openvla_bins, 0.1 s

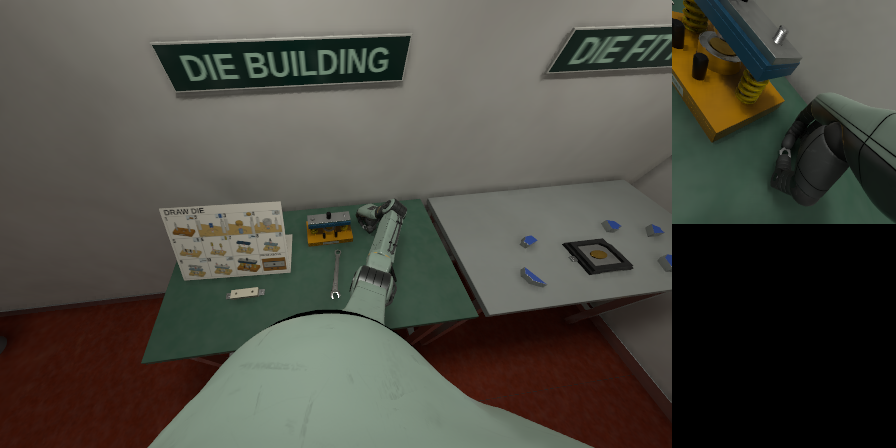R 134 16 1060, 0 61 79, -52 -68 52, 3, tips 22 40 128, 24 69 131, 8 54 77, -13 50 69. Base. Head -6 52. Camera 846, 0 -62 -79

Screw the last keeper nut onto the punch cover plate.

127 129 128 128 128 128 0 128 128 128 128 128 128 128 128 128 128 128 128 128 128 128 128 128
